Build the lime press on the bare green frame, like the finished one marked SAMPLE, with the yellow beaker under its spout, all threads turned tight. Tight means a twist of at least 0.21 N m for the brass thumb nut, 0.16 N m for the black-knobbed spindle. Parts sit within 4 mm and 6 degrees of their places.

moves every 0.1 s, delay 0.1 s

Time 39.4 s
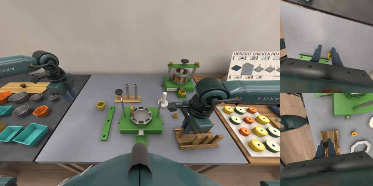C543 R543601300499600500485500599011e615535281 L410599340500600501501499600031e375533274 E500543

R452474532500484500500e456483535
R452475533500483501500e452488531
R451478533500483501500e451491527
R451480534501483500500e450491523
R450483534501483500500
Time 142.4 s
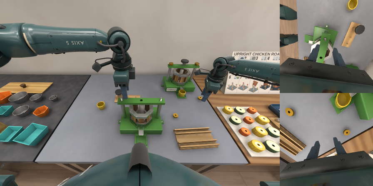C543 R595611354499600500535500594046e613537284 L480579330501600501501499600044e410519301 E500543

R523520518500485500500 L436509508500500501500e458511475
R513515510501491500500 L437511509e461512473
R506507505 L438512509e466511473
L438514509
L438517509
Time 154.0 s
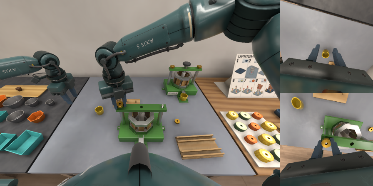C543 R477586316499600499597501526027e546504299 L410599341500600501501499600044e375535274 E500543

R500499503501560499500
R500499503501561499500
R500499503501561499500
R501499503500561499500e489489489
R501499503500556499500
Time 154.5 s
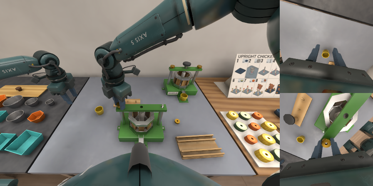C543 R477586317499600499565500424027e539496293 L410599341500600501501499600044e375535274 E500543

R501499502500535499500
R502499502500513499500
hold
hold
R500500500500500500500
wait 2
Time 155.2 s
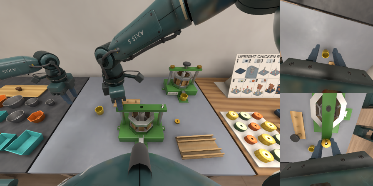C543 R477586317499600500528500404027e536493290 L410599341500600501501499600044e375535274 E500543

hold
R500500500500500500512
hold
hold
hold
R500500500500498500500
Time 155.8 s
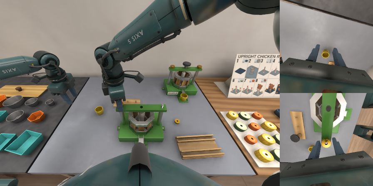C543 R477586317499600499528500404039e536493290 L410599341500600501501499600044e375535274 E500543

R501500500500480499500e510510511
R502499501500459499500
R501499502500447500500
R500500501500444500500
R500500500500444500500
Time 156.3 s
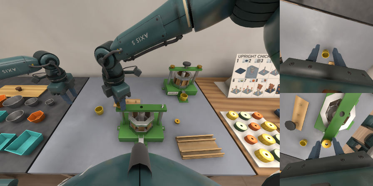C543 R477585317500600499571500430039e541498295 L410599340500600501501499600044e375535274 E500543

R500500500500444500500
R500501500500444500500
R500501500500443500500
R500500500499444500500
R500500500499444500500
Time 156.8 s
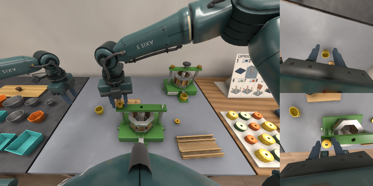C543 R477586317500600500596500526039e547506301 L410599341500600501501499600044e375535274 E500543

R500500500500444501500
R500500500500444501500
R500500499500444500500e503511505
R500500500500444500500
R500500500500443500500
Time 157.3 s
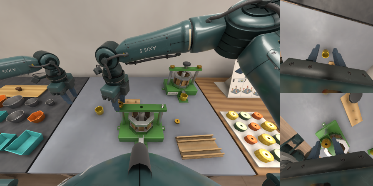C543 R477585317500600499526501597039e550514305 L410599341500600501501499600044e375535274 E500543

R500501500500444500500
R500500500500444500500
R500500500500444500500e501509503
R500500500500444500500
R500500500500443500500
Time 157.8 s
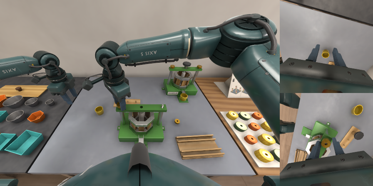C543 R477586317500600500429500571039e551520307 L410599341500600501501499600044e375535274 E500543

R500501500499443500500
R500500500499444500500
R500500500500444500500e500505501
R500500500500445500461
R500500500500462500500
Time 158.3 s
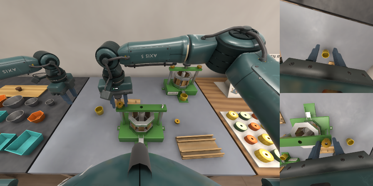C543 R477585317500600499403500474039e552525308 L410599340500600501501499600044e375535274 E500543

R500500500500484500500
hold
R500500500500502500500
R500500500500519500500
R500500500500541500500
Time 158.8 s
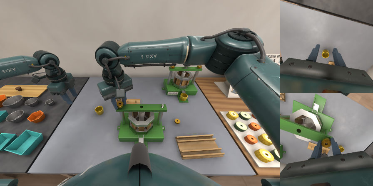C543 R477585317500600499417500444029e552526308 L410599341500600501501499600044e375535274 E500543

R500500500500553500500
R500500500500555500500e499490498
R500500500500555500500
R500500500500555499500
R500500500500556499500
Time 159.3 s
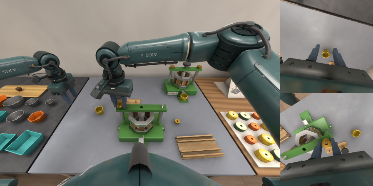C543 R477586317500600499405500530029e552523308 L410599341500600501501499600044e375535274 E500543

R499500500501556500500
R499500500501556500500e497488496
R499500500500555500500
R499500500500556500500
R499500501500556500500e496487495
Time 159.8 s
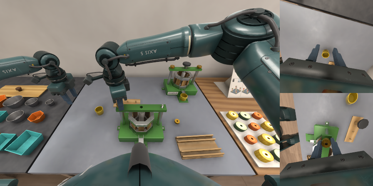C543 R477586317500600499476501597029e551517306 L410599341500600501501499600044e375535274 E500543

R499500501500556500500
R499500501500556500500
R499500501500555500500
R499500501501556500500
R499500501501556499500e492484491
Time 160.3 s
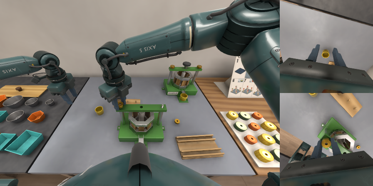C543 R477586317499600499571501570028e549511303 L410599341500600501501499600044e375535274 E500543

R500500501500556499500
R500500501500556500500
R500500500500556500500
R500500500500556500500
R500500500500556500500e489483488
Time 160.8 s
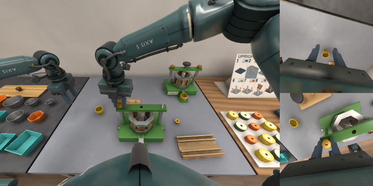C543 R477586317500600499597500475027e545503299 L410599341500600501501499600044e375535274 E500543

R500500500500555500500
R500500500500555499500
R500500501500555499500
R499500501500554500500
R499499501500537500500
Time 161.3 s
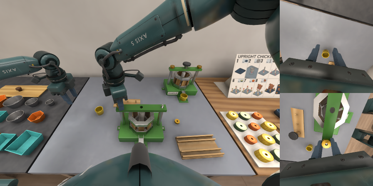C543 R477586317500600499528499404027e539495292 L410599341500600501501499600044e375535274 E500543

R499499501500516500500
hold
hold
R499499501500499500512
hold
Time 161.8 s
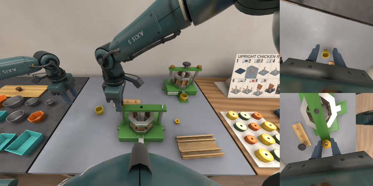C543 R477586317500600499494499400027e536493290 L410599341500600501501499600044e375535274 E500543

hold
hold
R501500500500498500500
R501501500500480500500
R500501500500457500500
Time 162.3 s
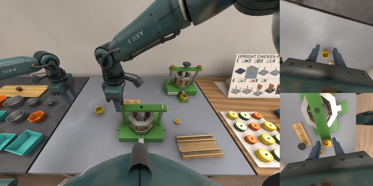C543 R477586317500600499495499400039e536493290 L410599341500600501501499600044e375535274 E500543

R500500500500445500500
R500500500500442500500
R500500500500442500500
R500500500500442500500
R500500500500441500500
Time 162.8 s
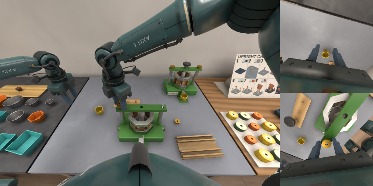C543 R477586317500600499578500438039e543500297 L410599341500600501501499600044e375535274 E500543

R500501500500441500500
R500501500500441500500
R500500500500442500500
R500500500499441500500
R500500500499442500500e505512506
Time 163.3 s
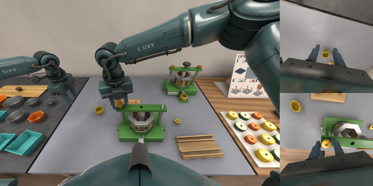C543 R477586317500600500591500540039e548509302 L410599340500600501501499600044e375535274 E500543

R500500500500442501500
R500500499500441501500
R500501499500441500500
R500500500500442500500
R499500500500441500500
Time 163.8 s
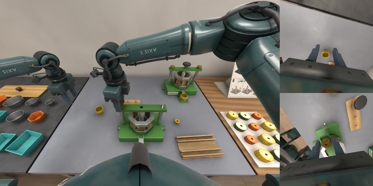C543 R477586317500600499507501600039e550516306 L410599341500600501501499600044e375535274 E500543

R500500500500441500500
R500500500500441500500e501508502
R500500500500442500500
R500500500500441500500
R500500500499441500500
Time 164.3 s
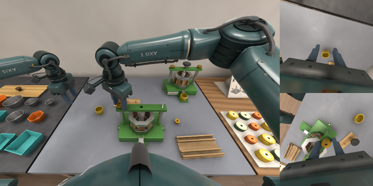C543 R477586317500600500415500552039e551521307 L410599341500600501501499600044e375535274 E500543

R500500500500441500500
R500501500500442500500
R500500500500442500500
R500500500500443500461e500504501
R500500501500461500500
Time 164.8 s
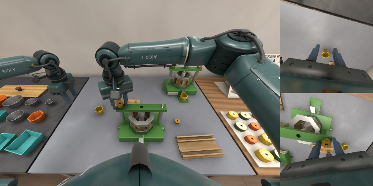C543 R477586317500600499414499449039e552527309 L410599341500600501501499600044e375535274 E500543

R500500500500484500500
R500500500
R500500500500502500500
R500500500500520499500
R500500500500542499500
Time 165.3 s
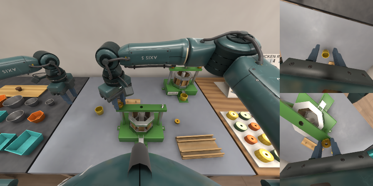C543 R477586317500600499436499423027e552527309 L410599340500600501501499600044e375535274 E500543

R500500500500555500500
R500500500500558500500
R500500500500559500500e500488497
R500500500501559500500
R500500500500559499500
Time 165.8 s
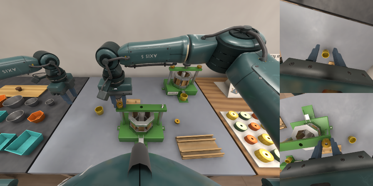C543 R477586317500600499400500506027e552524308 L410599341500600501501499600044e375535274 E500543

R500500500500559500500
R499500500500558500500
R499500500500558499500
R499500500500559500500
R499500501500559500500e496486495
